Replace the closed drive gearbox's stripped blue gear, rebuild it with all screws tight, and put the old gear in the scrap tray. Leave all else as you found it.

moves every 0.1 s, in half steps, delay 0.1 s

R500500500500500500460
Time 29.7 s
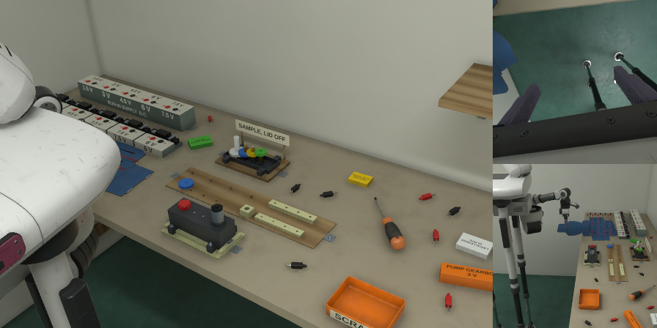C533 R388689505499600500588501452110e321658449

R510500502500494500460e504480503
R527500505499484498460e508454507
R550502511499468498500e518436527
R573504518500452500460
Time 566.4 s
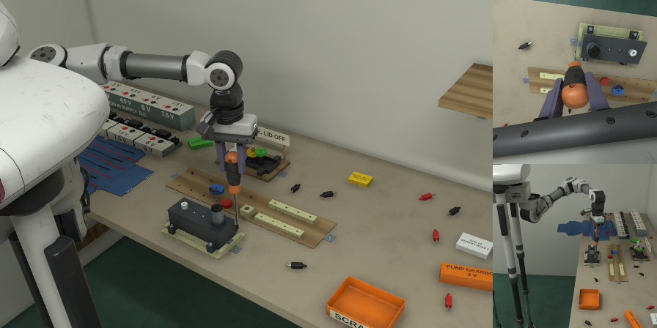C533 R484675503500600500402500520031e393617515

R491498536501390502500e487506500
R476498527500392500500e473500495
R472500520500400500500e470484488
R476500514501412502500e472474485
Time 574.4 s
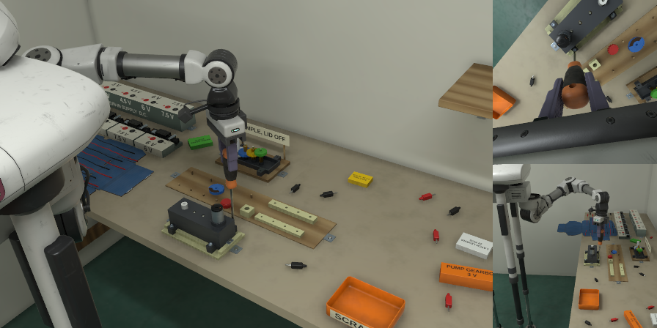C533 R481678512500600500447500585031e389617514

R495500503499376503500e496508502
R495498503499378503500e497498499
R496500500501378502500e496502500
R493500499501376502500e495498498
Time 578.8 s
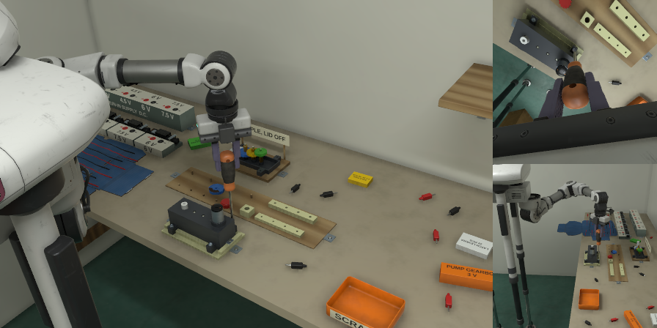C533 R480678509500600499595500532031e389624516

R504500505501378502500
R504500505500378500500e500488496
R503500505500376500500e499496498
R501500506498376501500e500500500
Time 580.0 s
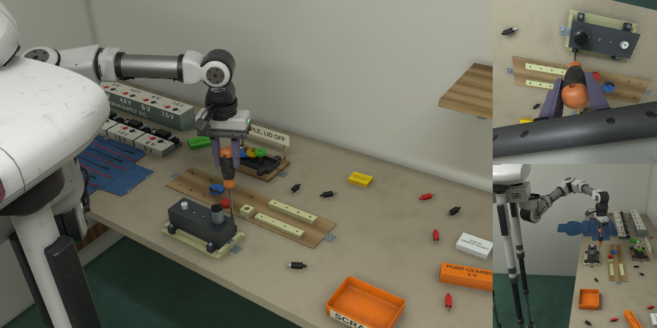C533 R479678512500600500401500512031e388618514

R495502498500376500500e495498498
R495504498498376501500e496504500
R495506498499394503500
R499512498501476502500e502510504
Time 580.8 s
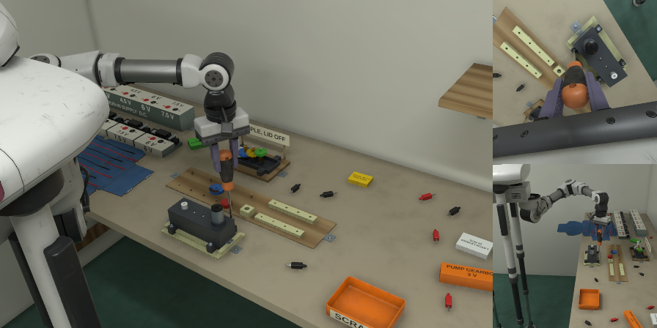C533 R479680512500600500402500479031e388623516

R507510501501624497500e504522507
R506510499501626497500e504532509
R506510499501626497500
R505510497501626497500
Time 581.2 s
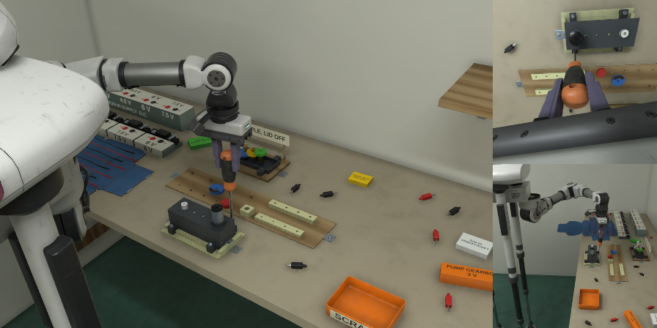C533 R480680512500600500416500555031e389627517

R505510497499626498500
R503510496499626498500
R503510496498624496500
R500510496500624496500
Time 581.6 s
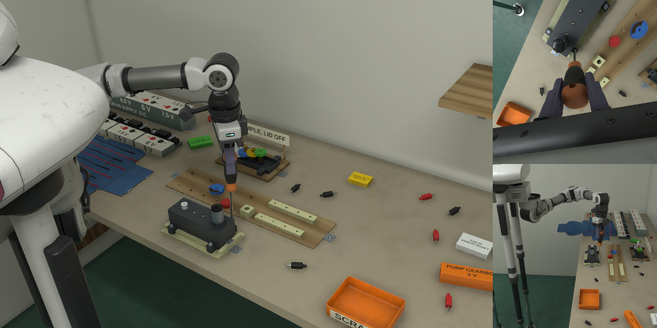C533 R480680511499600500490500600031e391632518

R500510496500626496500
R498510496499626498500e496506500
R498510496499626498500e493500499
R496510497499626498500e494514501
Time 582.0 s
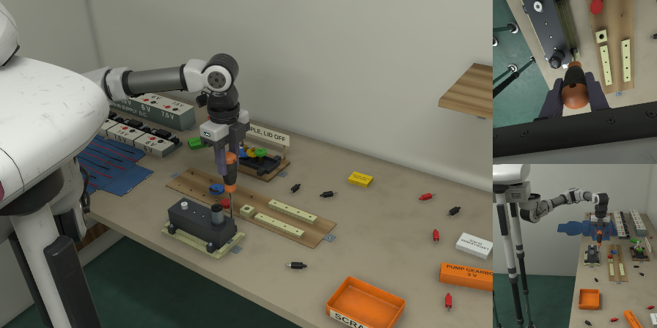C533 R480680510499600500572501570031e391635519

R495510498499626498500e494514501
R495510498499624498500e488492497
R496510500499624498500e490498498
R495510503499626498500e494518501
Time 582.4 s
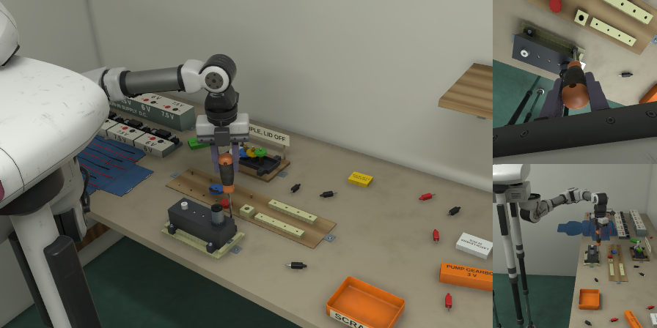C533 R479680509499600500599501488031e390635518

R495510504499626498500e493506499
R495508504499626498500e492494497
R497508504502618499500e493500499
R499506503500576500500
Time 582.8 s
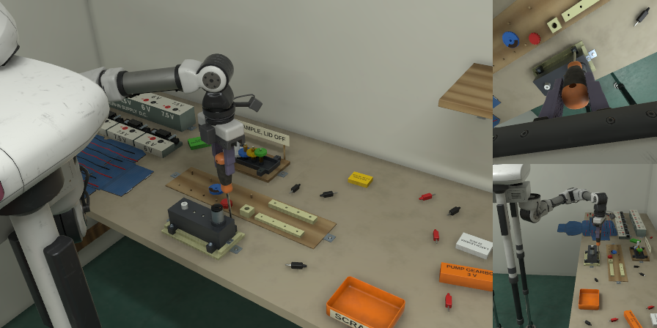C533 R478680510500600500552500415031e388635518

R501506502500530500500
hold
hold
R500494500
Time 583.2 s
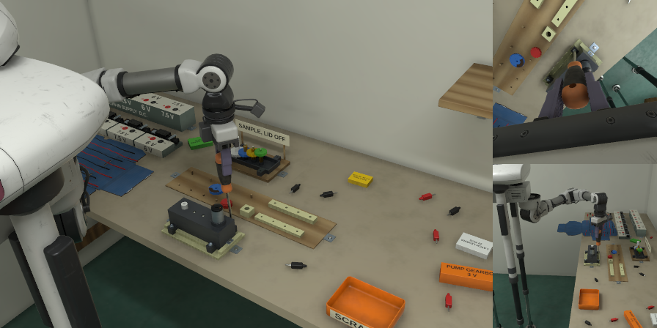C533 R478680510500600500532500405031e388636518

R500484500500498500500
R500484500500488500500
R500490500500470500500
R502496499500436500500
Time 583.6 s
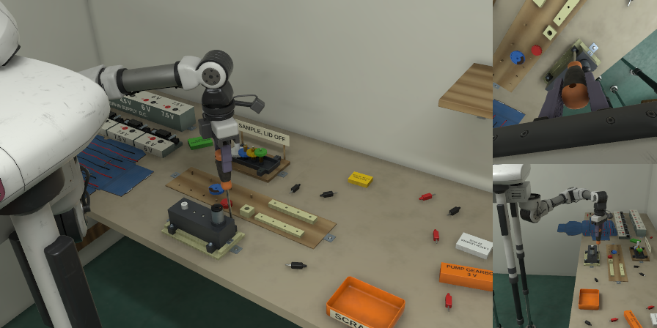C533 R478678510500600500538500407031e389634518

R504496498498404501500
R505496496498390501500
R505496497501388502500
R505498497501388502500
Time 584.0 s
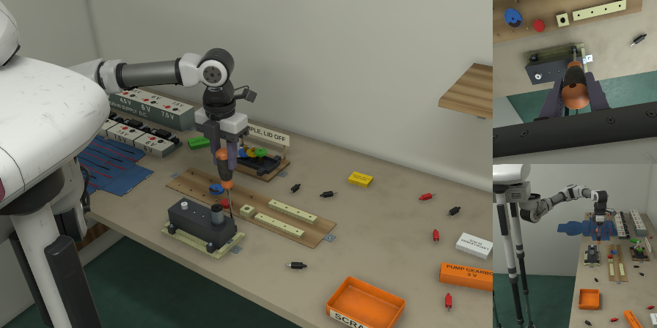C533 R479677510500600500588500452031e388630517

R506496499498388501500
R505496502500388500500
R505496502500388500500
R505496502500386500500
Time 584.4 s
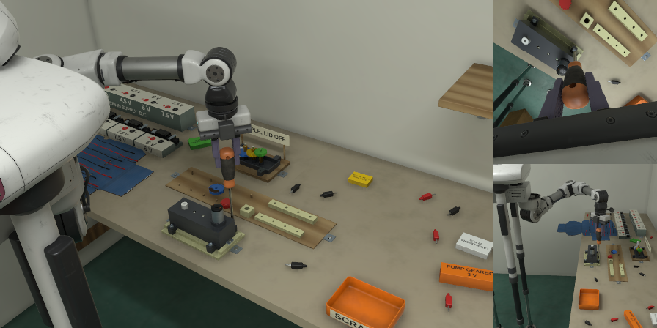C533 R480676510500600500595500531031e389622516

R506496504498386501500
R504496505498388501500e505492497
R503498505501388502500e502498499
R501500506501388502500e502510504
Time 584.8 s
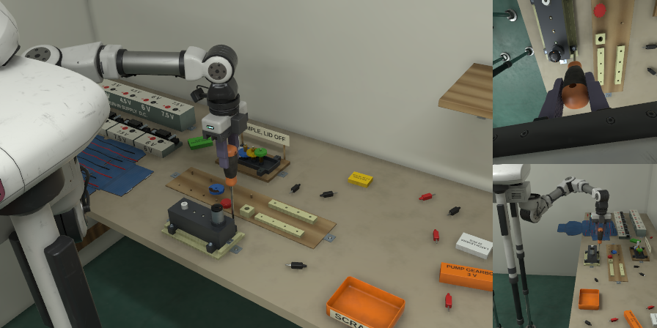C533 R481676511500600500532500595031e390617514

R500498504501386502500e500500500
R500498504500386500500e498504501
R498498505500388500500e496502500
R495500504498388501500
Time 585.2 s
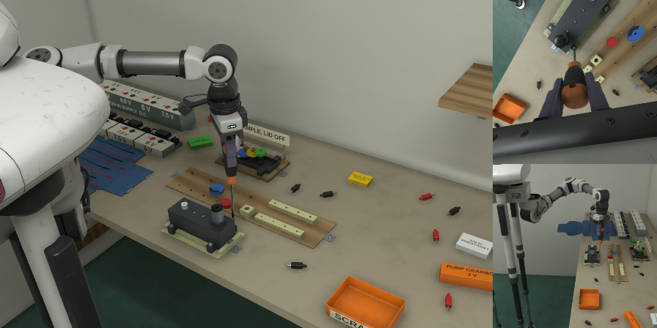C533 R481675512501600500462500592031e390617514

R495500504499388503500e496500500
R495498503501386502500e497500499
R496500502501388502500e494506501
R494500501501388502500e493502499
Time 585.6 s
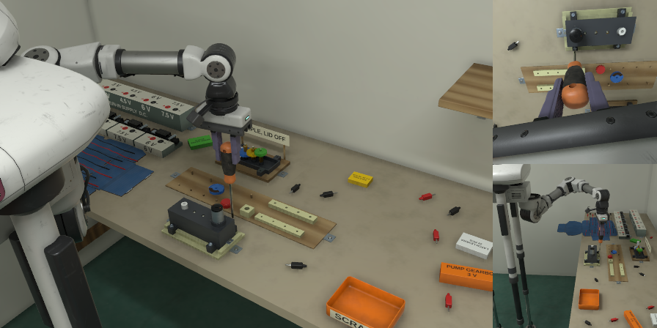C533 R480675513500600500406500535031e389617514

R493500499498388501500e494496496
R495498498500386500500e493502499
R495498498501388502500
R496500497499396503500e498478492
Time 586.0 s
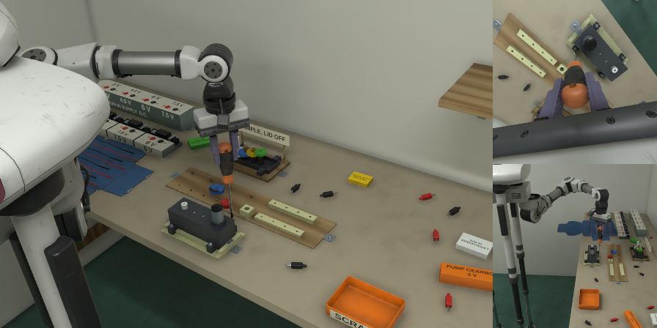C533 R479675512500600501415501447031e387617513

R496500497498410501500
R496500497500436500500
R497498499500462500500
R500500500500484500500
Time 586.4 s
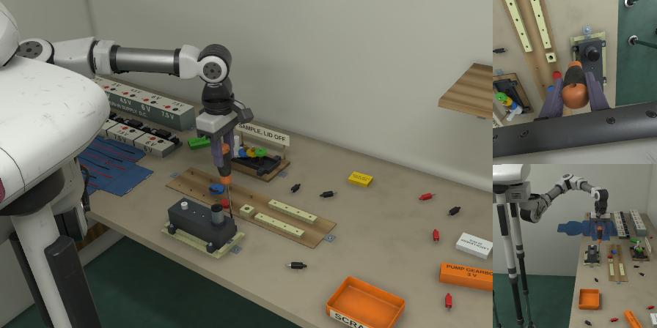C533 R478675512500600501448501414031e387612511

R500500500
hold
hold
R502508499500506500500
R502516499500510500500
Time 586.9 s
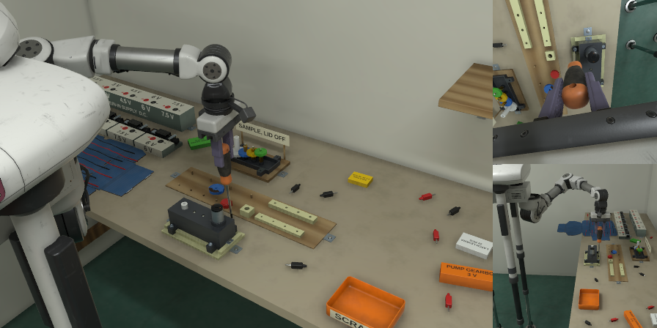C533 R478675512500600501452501412031e387612511

R499518498500510500500
R499516498500506500500
R500514500500506500500
R501514502500512500500
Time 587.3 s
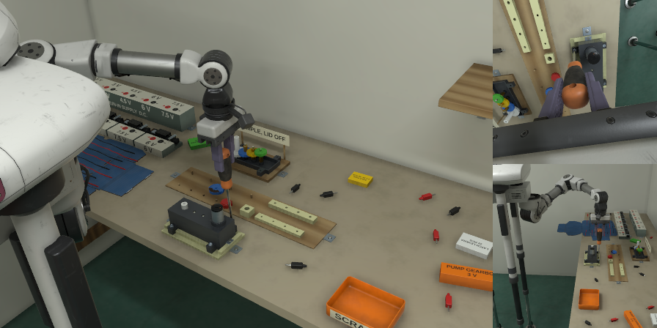C533 R478679512500600500447500415031e387613512

R501508502500542500500
R504506503499578498500
R504506505499606498500e503546516
R506506504501618497500
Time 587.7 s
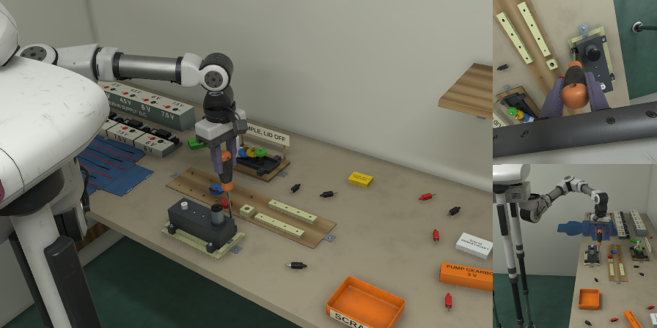C533 R478680512500600500424500435031e388617513

R505508502501622497500
R507508501501624497500
R507508501501626497500
R506506499501624497500
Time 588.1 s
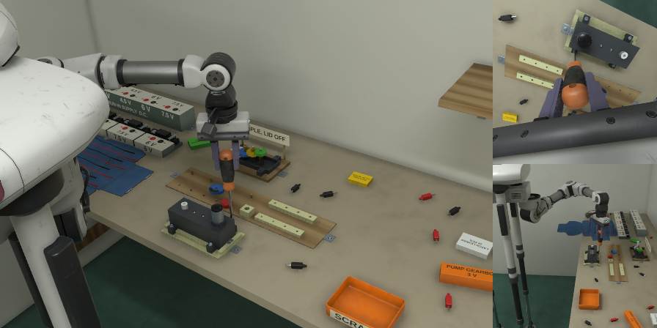C533 R479680512500600500401500516031e389625516

R505506497501624497500
R505506496501624497500
R503506496501624497500
R503506496500624496500e501538506
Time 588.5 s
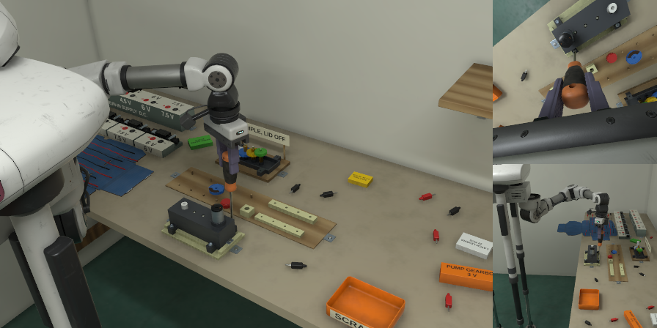C533 R480680511499600500451500587031e390631518

R501506497500624496500
R500506496501624497500
R500506496501624497500e496504500
R498506496501624497500e490496498
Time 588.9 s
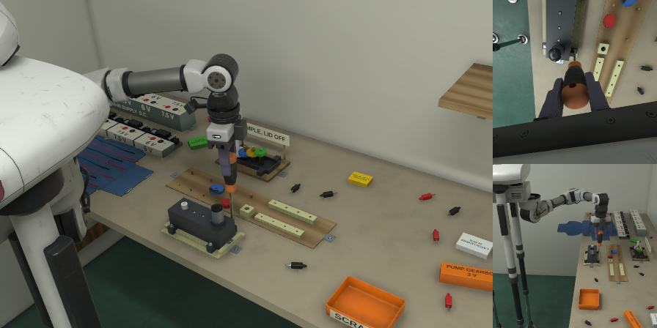C533 R480680510499600500538500593031e391636519

R496506497498624496500
R496506500499626498500
R496506500499626498500e490496498
R496506500501624497500e489488496
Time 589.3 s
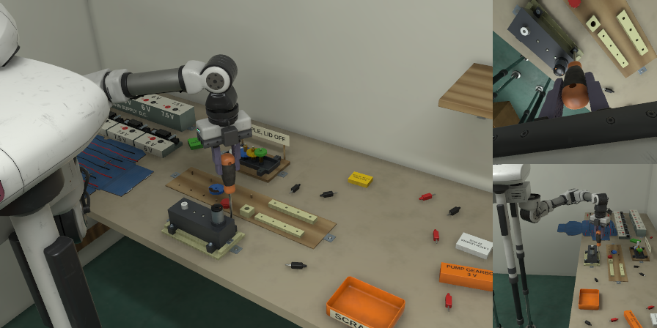C533 R479680509499600500596501528031e391637519

R496506500501624497500
R496506502499624498500e493502499
R495506504499624498500e492494497
R495506504499616498500
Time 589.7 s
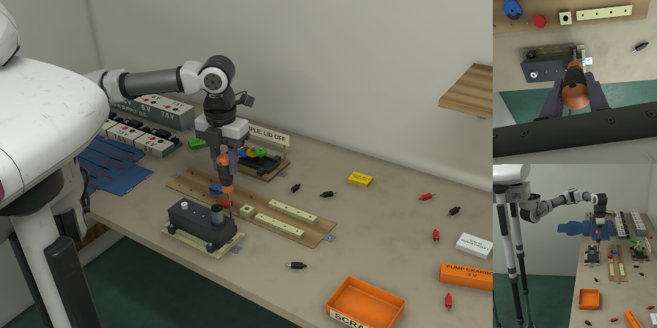C533 R478680510499600500582501443031e389636518

R499504503499574498500
R501504502500530500500
hold
hold
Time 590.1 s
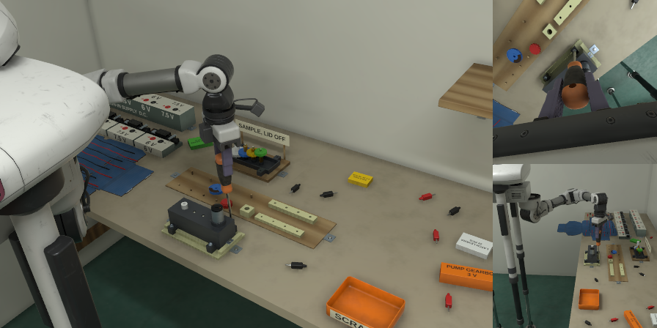C533 R478680510499600500539500408031e389636518

R502492499500450500500
R503482496500400500500
R505484496500378500500
R505496496500378500500
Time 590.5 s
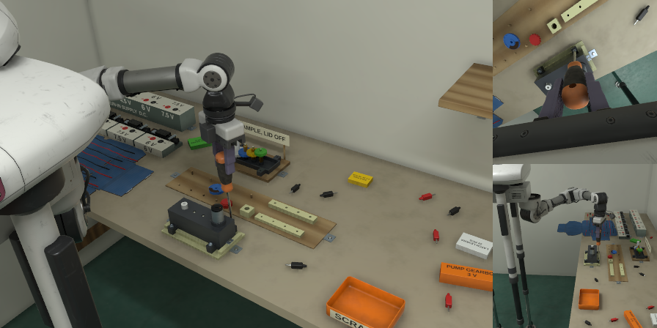C533 R478679510499600500568501427031e389633518

R506502499498376501500
R506500499498376501500
R504498500498376501500
R505500502501378502500
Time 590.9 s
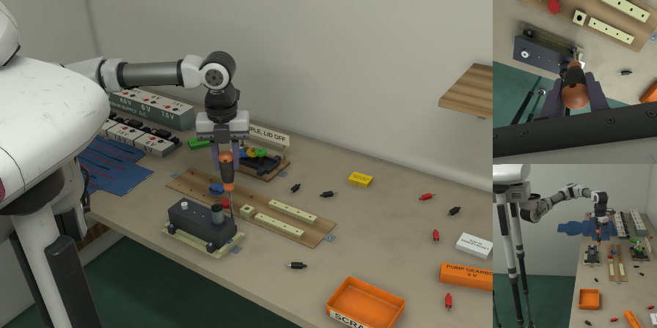C533 R480678509500600500600500507031e389627517

R504500505501378502500e503454488
R504500505500376500500
R503498505500376500500e499484494
R503500505500376500500e502498499
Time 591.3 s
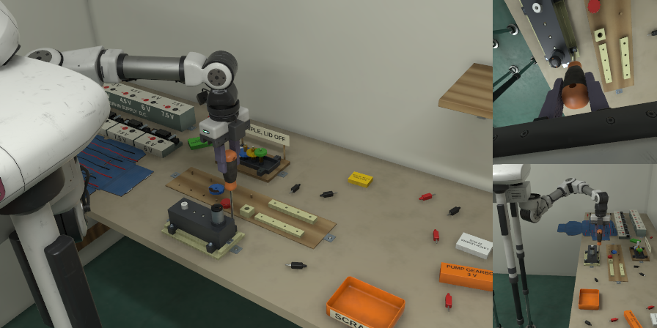C533 R480678510500600500557500582031e389618514

R501500506498378501500e504502500
R500498504499378503500e501504502
R498500505501376502500
R498500505501376502500e498502501
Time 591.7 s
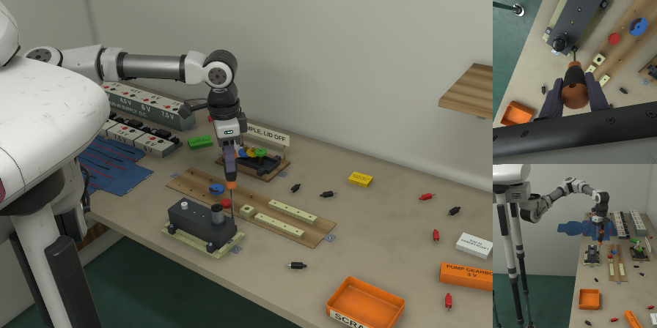C533 R481678511500600500461500592031e390617514

R495500504501376502500
R495500503500378500500e492510502
R494500501501378502500e491504500
R494502501498376501500e494508501
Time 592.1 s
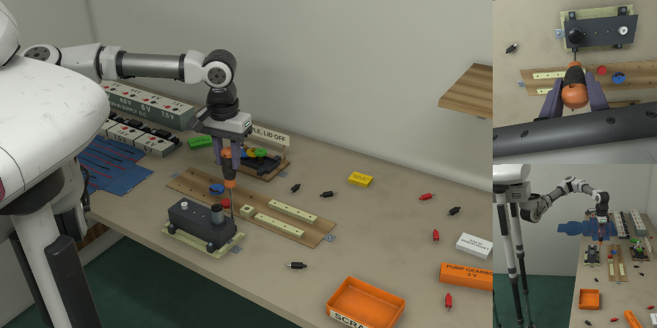C533 R480678512500600500407500537031e389617514

R494504501499376503500e496502500
R495504498499384503500
R496504497501426502500
R499500498500472500500
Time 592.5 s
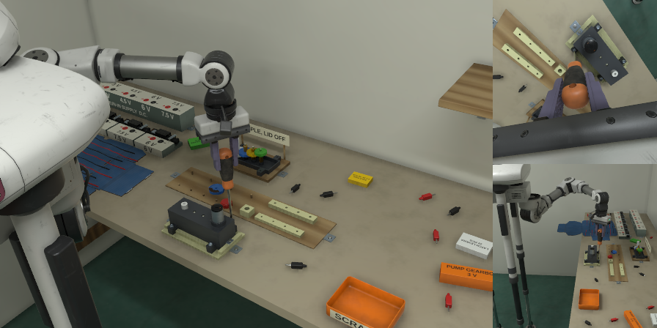C533 R479679512500600500412500452031e388617514

R500500500
hold
hold
hold
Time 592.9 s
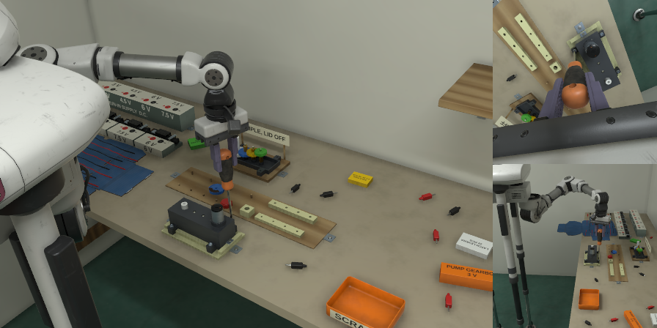C533 R478679512500600500419500442031e388616513

R500504500500508500500
R501508502500524500500
R503510501502554499500
R505506502501584497500
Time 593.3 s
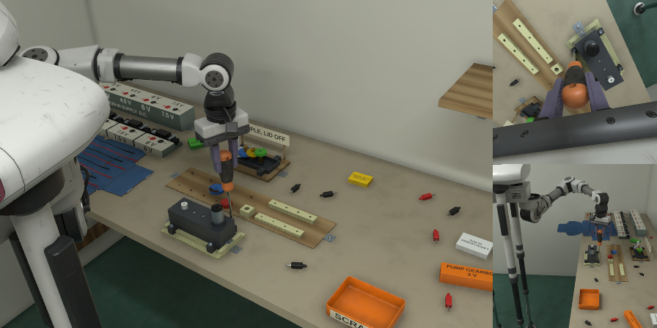C533 R478680512500600500412500452031e388617513

R505506502501606497500
R507506501501618497500
R506506499501622497500e506544513
R506506499501624497500
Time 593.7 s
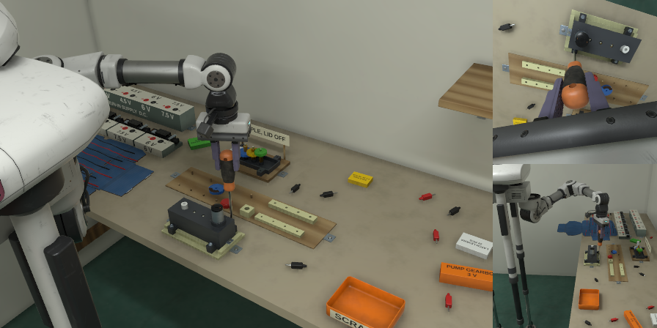C533 R480680512500600500404500527031e389623516

R505506497501624497500
R505506496501624497500
R503506496501624497500
R503506496500624496500
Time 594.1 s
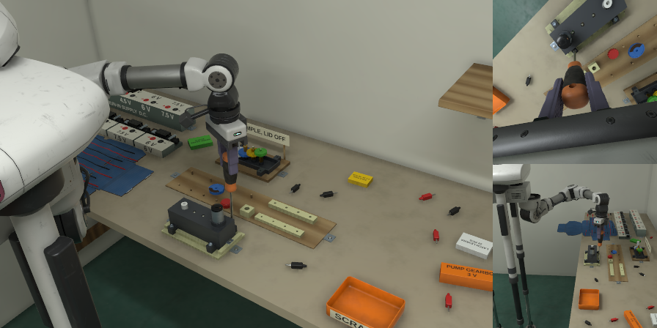C533 R480680511499600500461500592031e390630518

R500506496501624497500
R500506496501624497500
R498506496501624497500
R498506496499624498500e496504500
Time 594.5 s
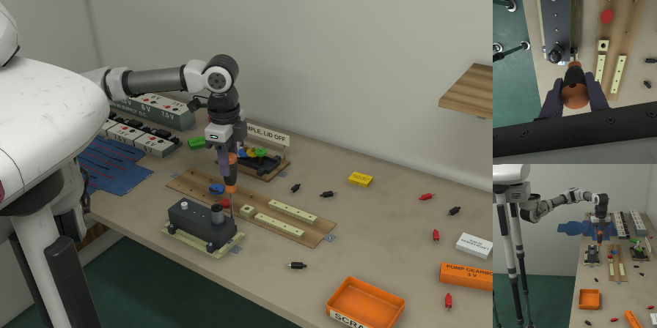C533 R480680510499600500557500582031e391636519

R496506497499624498500e493500499
R495506498501624497500
R495506498501626497500e494518501
R496506500499624498500e488490497
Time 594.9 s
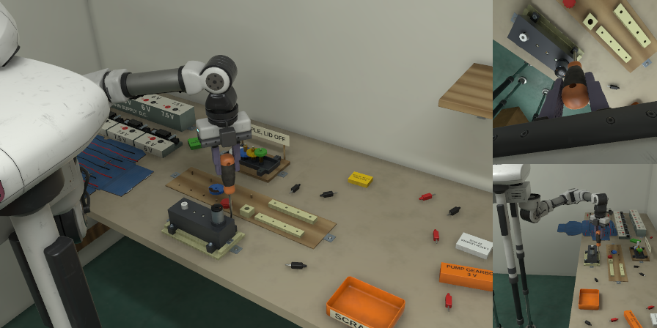C533 R479680509499600500600501506031e390637519

R495506503499624498500
R495506504499624498500
R497506504499624498500e496508500
R497504504499616498500e494486496
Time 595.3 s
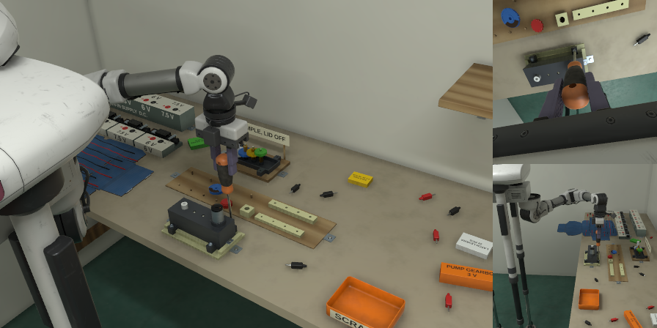C533 R478681510499600500567500426031e389637518

R499504503501576497500
hold
R500504500500506500500
hold
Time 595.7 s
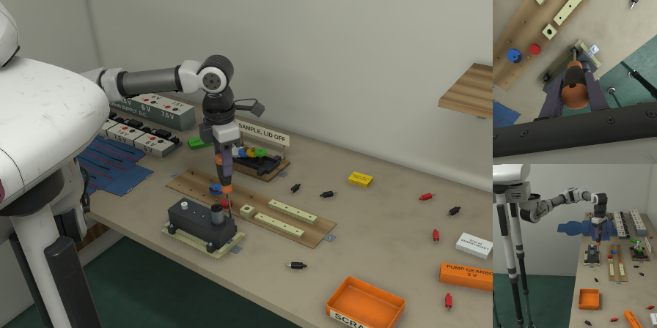C533 R478681510500600500539500408031e388635518

hold
R501492497500450500500
R503480496500400500500
R505484496500378500500
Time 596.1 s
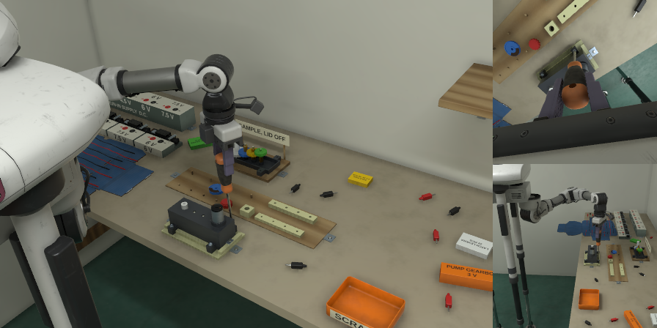C533 R478680510500600500560500420031e388634518

R505496496498376501500
R505502497498376501500
R506500499498378501500
R505500502501378502500
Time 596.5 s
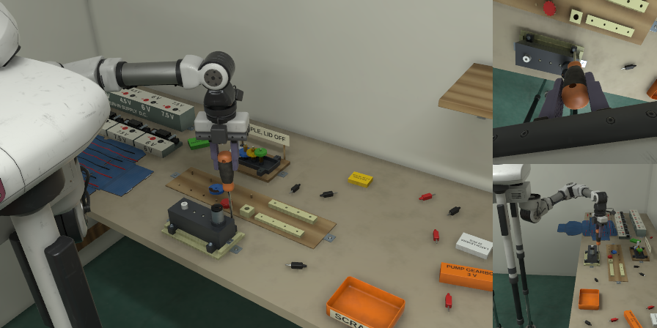C533 R479678509500600500600500496031e388627516

R505500502501376502500
R505500502498376501500
R504500505498378501500e501476493
R503500505501378502500e503488496
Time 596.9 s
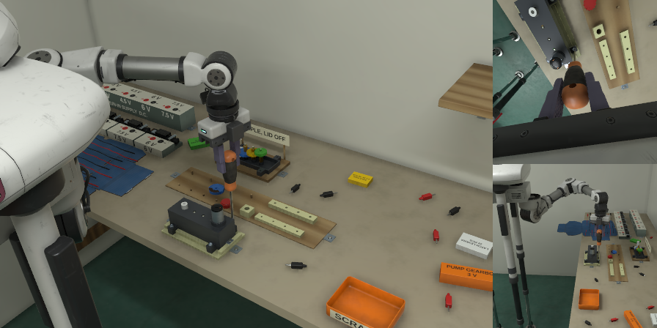C533 R480678510500600499565500576031e389619514

R503500505501376502500e502494499
R501498506501376502500e496504502
R499498507500376500500
R498500505500376500500e496504500
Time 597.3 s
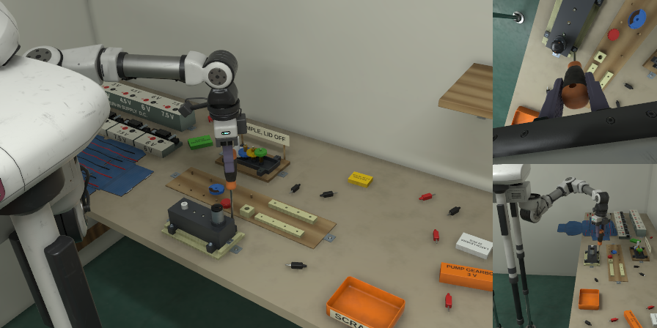C533 R481678511500600500482500598031e389617514

R495500504499378503500e497500499
R495500504499378503500e496508502
R495500504501376502500e496500500
R494500501501376502500e493500499
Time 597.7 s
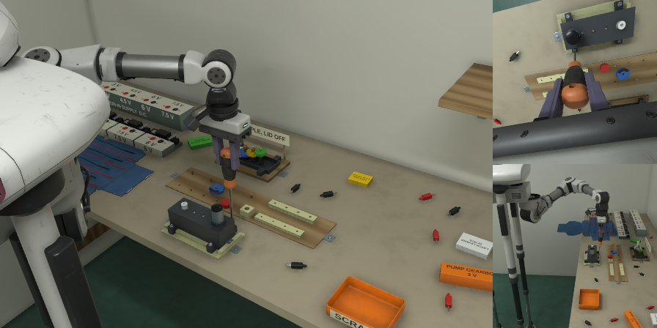C533 R480678512500600500412500547031e389618514

R493502499501376502500e496504500
R495504498498378501500
R497504499500386500500e496508502
R497502499501426502500
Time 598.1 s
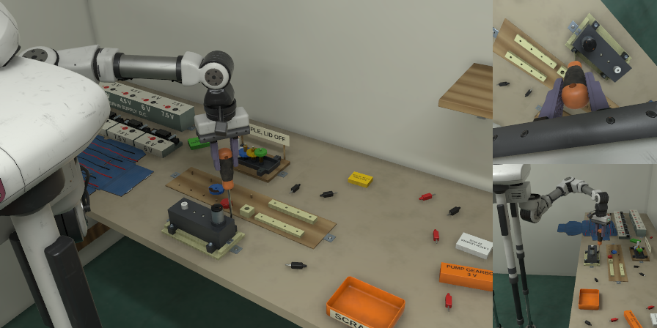C533 R478679512500600500412500453031e387618514

hold
R500500500500494500500
hold
hold
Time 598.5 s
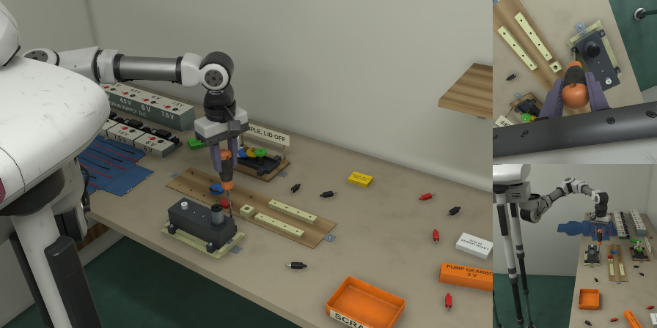C533 R478679512500600501419500441031e387618514

R500504500500510500500
R500508500500526500500
R503510501500554500500
R504508503499584498500
